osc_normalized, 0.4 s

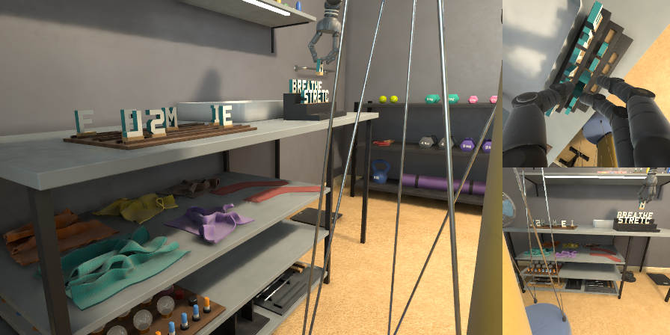R 679 -782 1065, 18 2 -98, -82 -55 -16, 22, tips 0 -32 176, 15 26 178, -15 -2 170. Base. Camera -118 645 906, 64 -74 -21, -76 -65 -2

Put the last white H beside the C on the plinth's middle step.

[0.084, -0.615, -0.120, -0.010, -0.005, 0.018, 0.90, 0.000, 0.000, 0.000, 0.000, 0.000, 0.000, 0.000, 0.000, 0.000, 0.000, 0.000, 0.000]
